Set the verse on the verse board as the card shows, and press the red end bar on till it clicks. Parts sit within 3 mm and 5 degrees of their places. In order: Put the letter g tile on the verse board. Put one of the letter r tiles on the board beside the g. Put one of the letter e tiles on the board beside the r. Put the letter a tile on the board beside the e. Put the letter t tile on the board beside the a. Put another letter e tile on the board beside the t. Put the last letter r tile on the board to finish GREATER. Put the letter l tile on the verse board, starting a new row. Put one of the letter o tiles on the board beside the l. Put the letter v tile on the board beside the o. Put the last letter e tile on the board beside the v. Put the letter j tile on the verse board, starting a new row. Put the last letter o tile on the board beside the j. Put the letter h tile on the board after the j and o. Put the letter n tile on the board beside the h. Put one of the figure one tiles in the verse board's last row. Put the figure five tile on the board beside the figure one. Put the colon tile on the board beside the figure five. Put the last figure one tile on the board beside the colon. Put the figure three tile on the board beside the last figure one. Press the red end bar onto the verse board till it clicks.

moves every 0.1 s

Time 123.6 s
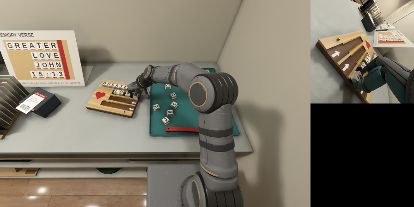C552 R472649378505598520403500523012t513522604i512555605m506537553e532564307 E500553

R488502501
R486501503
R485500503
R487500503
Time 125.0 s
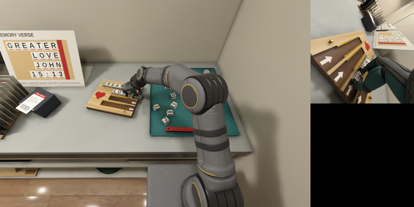C552 R465649379506597524403500523013t513521604i513555605m506537553e527566308 E500553

R501499500500500502500t500499500i500501500
R502499501501500505500t500498500i499502500
R503498500502499511500t500498500i500502500
R504496500504499516500t500494500i500507500m500500501
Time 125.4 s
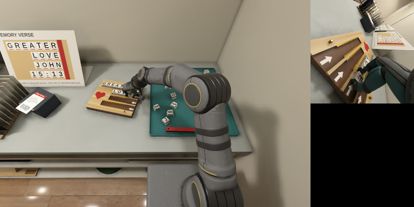C552 R465649379502597524403496523016t513519604i512558605m506537553e530566308 E500553

R504495500505500520500m500499505
R502494500505500521500t500496500m500499506
R499494501504501517500t500499500m500499506
R495494503503500511500m500500505
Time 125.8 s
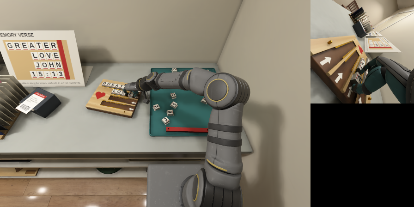C552 R465648379482594529406475522023t513515604i513564605m506536559e546571313 E500553

R490496503
R487498504
R487499503
R490500503
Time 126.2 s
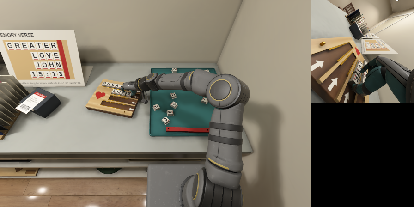C552 R461647380478593530407471522023t513515604i513564605m506536562e547574315 E500553

hold
hold
hold
hold
R502497499t500497500i500503500
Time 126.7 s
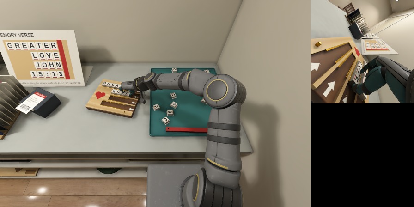C552 R459647380478593530407471522023t513515604i513564605m506536562e545574315 E500553

R504495499t500493500i500507500
R504489499
R504483499
R506478497499498500500e496483487
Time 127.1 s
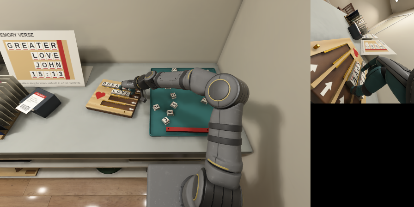C552 R460644380478593530407471522033t513508604i513570605m506536562e545572314 E500553

R512477493498495499500e498481484
R522482486497490497500e504482484
R532489479495484495500
R544495471493479493500
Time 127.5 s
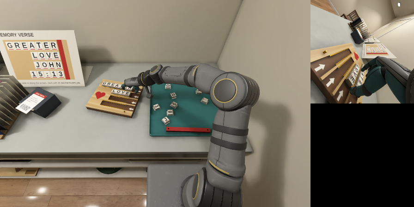C552 R467638375478594525404474512033t513508604i513571605m506536562e546566309 E500553

R552498465492474492500
R558499461492472490500
R560500460492470489500
R560500459493470488500
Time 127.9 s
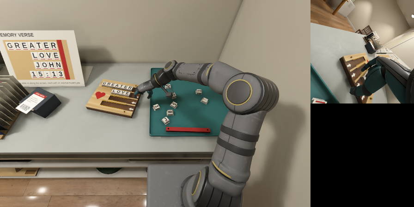C552 R484638363482598512402484484033t513508604i513571605m506537562e552563304 E500553

R560500459493470488500
R558500460494471488500
R555502462495472488500
R547508467496475489500
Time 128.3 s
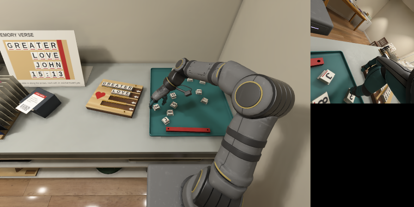C552 R500638352491600503409493459033t513508604i513571605m506537562e554560299 E500553

R538513473498480491500
R525516481498486493500
R515515487499491496500
R506511493
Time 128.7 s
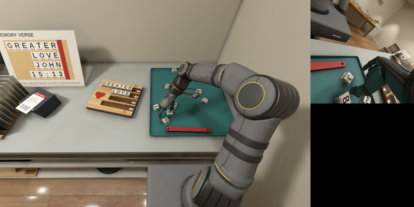C552 R511643345499600500418500443033t513508604i513571605m506537562e555559298 E500553

R501507497
R500504499500499499500
hold
R500500500
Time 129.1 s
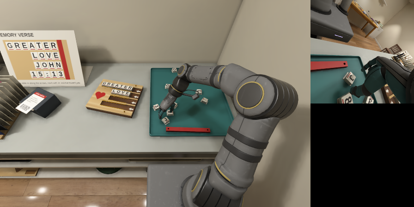C552 R511645344500600500419500442033t513508604i513571605m506537562e555559298 E500553

hold
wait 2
R501508497t500504500i500497500
R501517494499499500500t500506500i500495500
R501522493t500506500
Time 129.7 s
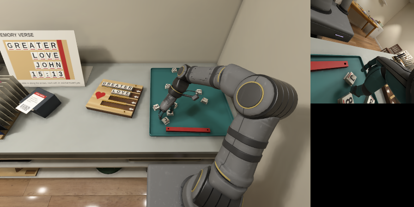C552 R511646343500600500419500442030t513510605i513569605m506537562e555560299 E500553

R501522494t500505500i500495500
R501517497t500504500i500495500
R501512498t500504500i500495500
Rt500504500i500495500
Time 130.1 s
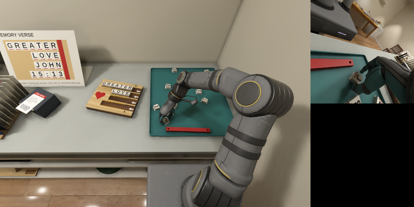C552 R511653342500600499419500441022t513516605i513563605m506536562e556562301 E500553

R500503500t500504500i500495500
Rt500504500i500495500
Rt500504500i500494500
Rt500504500i500494500
